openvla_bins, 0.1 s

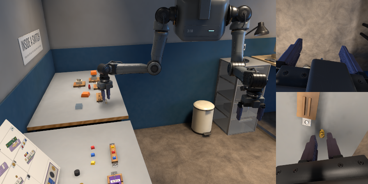R -225 40 1457, 1 92 39, 82 -23 52, 26. L 583 134 1087, 2 92 39, -100 -1 6, 94. Base. Camera 643, -2 -92 -39

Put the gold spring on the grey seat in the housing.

129 129 129 128 128 128 70 128 128 128 128 128 128 255 128 128 128
